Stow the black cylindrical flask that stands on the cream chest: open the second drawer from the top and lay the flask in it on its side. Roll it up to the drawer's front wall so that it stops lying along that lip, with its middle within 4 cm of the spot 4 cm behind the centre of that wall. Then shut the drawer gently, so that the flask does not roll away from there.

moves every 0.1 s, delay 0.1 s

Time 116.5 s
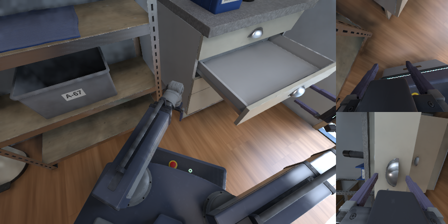C556 R656615353454504589502600496080e662612288 L509675359500600500591500458080e499612337

R504499493
hold
hold
hold
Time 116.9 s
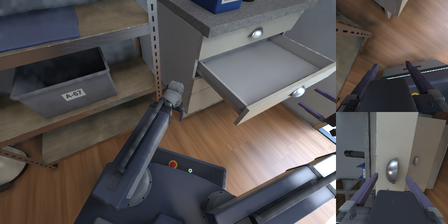C556 R658615351454504589502600496080e663612286 L509675359500600500591500458080e499612337

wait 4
R499498500 L500499500
R499496500e499497500 L500496500e500497499
R500492500e500493500 L500492500e500493499
R500488500e500488500 L500488500e500488499
R500484500e500485500 L500485500e500485499
R499480500e499482500 L500481500e499482499
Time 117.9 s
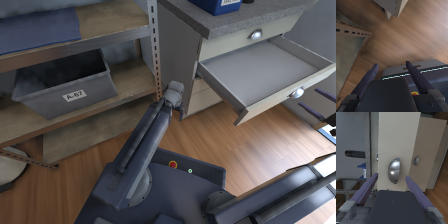C556 R658615351454504589502600496080e663611286 L509675359500600500591500458080e499611337

R500476500e500478500 L500477500e499478500
R500473500e500476500 L499474500e499476500
R500470500e500475500 L499470500e499475500
R499467500e499475500 L500467500e500475500
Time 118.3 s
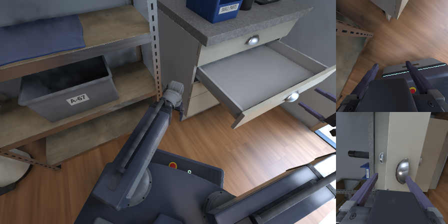C556 R658615351454504589502600496080e663611286 L509675359500600500591500458080e499611337

R499469500e499475500 L500468500e500475500
R500470500e500475500 L500468500e500475500
R500472500e500475500 L500468500e499475500
R500471500e500475500 L500467500e500475500
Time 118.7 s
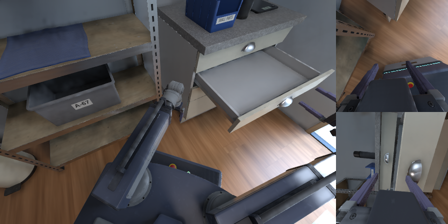C556 R658614351454502589501600498080e663611286 L509675359500600499591500458080e499611337

R499472500e499475500 L500468500e500475500
R499472500e499475500 L499468500e499475500
R499472500e499475500 L499468500e499475500
R500472500e500475500 L500468500e499475500
